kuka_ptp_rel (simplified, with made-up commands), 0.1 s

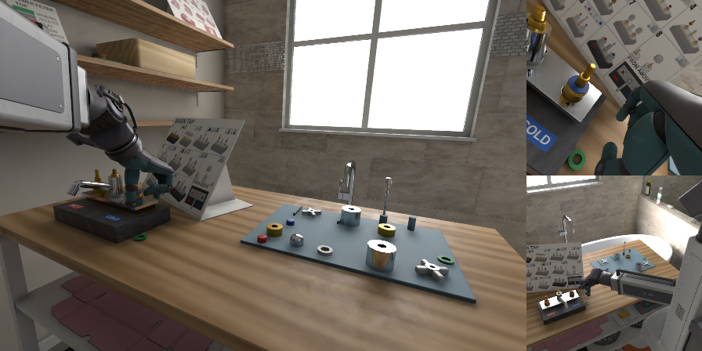R joints -42 82 22 -24 -53 43, 526 366 77, 0 1 -100, 99 15 0, 15, tips 16 24 105, 17 72 105, 6 36 86, -8 31 77, -18 32 68. Torso joints 705. Base. Camera 201 -141 273, 83 52 -22, 54 -84 3

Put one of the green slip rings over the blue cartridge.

PTP_REL {A1 -0.78, A2 -1.84, A3 -1.1, A4 -1.39, A5 0.98, A6 2.93}
GRIP(16.6)
